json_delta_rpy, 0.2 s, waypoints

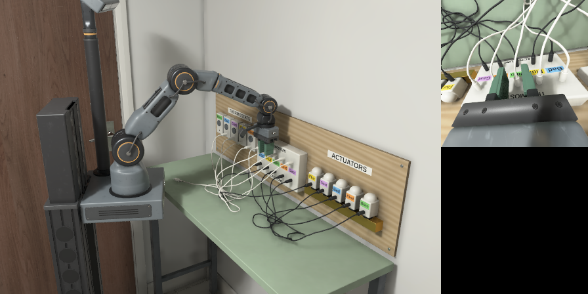R 586 84 215, 3 1 -100, -43 90 0, 27. Base. Camera 246 -1516 837, 9 93 -35, 99 -10 0

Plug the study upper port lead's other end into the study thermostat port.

{"arm": {"position": {"x": -124.8, "y": 44.4, "z": -21.3}, "rotation": {"roll": -0.1, "pitch": 0.1, "yaw": 34.6}, "grip": 0.29}}
